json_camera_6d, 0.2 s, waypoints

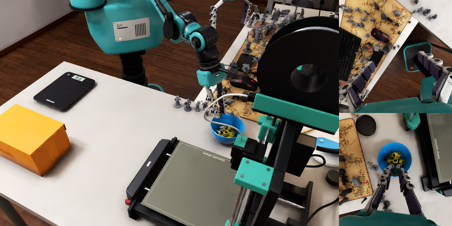R 171 -8 962, 26 86 44, -78 46 -43, 20. L 228 -337 1077, 0 73 68, -95 22 -23, 116. Camera 759, 0 -73 -68
{"right": {"position": [0.171, -0.008, 0.962], "rotation": [0.570, 0.232, -0.788, -0.779, 0.457, -0.429], "gripper": 0.020}, "left": {"position": [0.228, -0.337, 1.077], "rotation": [0.317, 0.648, -0.693, -0.948, 0.219, -0.230], "gripper": 0.116}}

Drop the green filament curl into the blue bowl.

{"right": {"position": [0.190, 0.012, 0.968], "rotation": [0.563, 0.208, -0.800, -0.778, 0.460, -0.428], "gripper": 0.018}, "left": {"position": [0.228, -0.337, 1.077], "rotation": [0.317, 0.647, -0.693, -0.948, 0.219, -0.229], "gripper": 0.116}}
